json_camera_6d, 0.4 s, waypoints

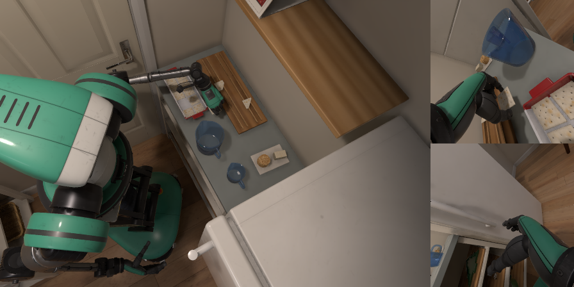R -255 477 1218, 73 -55 39, 56 82 10, 96, tips 15 -12 123, 21 106 124, 4 106 125, -13 107 122, -28 104 102. L -4 -168 1342, 19 22 96, -48 -83 29, 30, tips 15 -15 125, 15 -76 126, 6 -44 71, -9 -41 63, -21 -40 57. Base. Camera 2089, 7 -37 -93
{"right": {"position": [-0.255, 0.477, 1.218], "rotation": [0.380, -0.149, -0.913, 0.564, 0.819, 0.101], "gripper": 0.096, "thumb": [0.015, -0.012, 0.123], "index": [0.021, 0.106, 0.124], "middle": [0.004, 0.106, 0.125], "ring": [-0.013, 0.107, 0.122], "little": [-0.028, 0.104, 0.102]}, "left": {"position": [-0.004, -0.168, 1.342], "rotation": [-0.856, 0.515, 0.051, -0.481, -0.828, 0.289], "gripper": 0.030, "thumb": [0.015, -0.015, 0.125], "index": [0.015, -0.076, 0.126], "middle": [0.006, -0.044, 0.071], "ring": [-0.009, -0.041, 0.063], "little": [-0.021, -0.040, 0.057]}, "base": [0.000, 0.000, 0.000]}

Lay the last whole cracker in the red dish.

{"right": {"position": [-0.255, 0.476, 1.217], "rotation": [0.380, -0.149, -0.913, 0.564, 0.820, 0.101], "gripper": 0.096, "thumb": [0.015, -0.012, 0.123], "index": [0.021, 0.106, 0.124], "middle": [0.004, 0.106, 0.125], "ring": [-0.013, 0.107, 0.122], "little": [-0.028, 0.104, 0.102]}, "left": {"position": [-0.119, -0.206, 1.348], "rotation": [-0.839, 0.544, 0.035, -0.512, -0.808, 0.291], "gripper": 0.016, "thumb": [0.015, -0.018, 0.125], "index": [0.016, -0.073, 0.126], "middle": [0.006, -0.044, 0.071], "ring": [-0.010, -0.041, 0.063], "little": [-0.021, -0.040, 0.057]}, "base": [0.000, 0.000, 0.000]}
